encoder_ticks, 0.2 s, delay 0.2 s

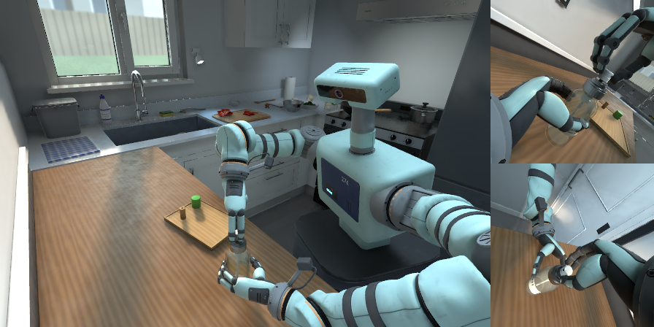R joints 100 22 -47 87 107 -93 42, 472 141 160, 0 3 -100, 35 94 3, 21, tips 12 22 104, 21 57 106, 5 56 105. L joints -54 138 35 121 83 48 72, 472 149 78, 0 -99 -17, -100 0 0, 48, tips 13 -9 104, 18 -69 105, 4 -70 105. Torso joints 185. Base. Camera 585 565 525, -26 -87 -42, -96 28 2
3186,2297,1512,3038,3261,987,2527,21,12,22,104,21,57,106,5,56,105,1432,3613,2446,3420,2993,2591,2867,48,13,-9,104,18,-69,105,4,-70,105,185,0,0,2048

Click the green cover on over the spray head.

3190,2298,1513,3035,3266,984,2527,28,12,19,104,20,60,106,5,60,105,1430,3614,2446,3419,2992,2592,2867,33,14,-44,95,17,-46,100,4,-57,102,185,0,0,2048
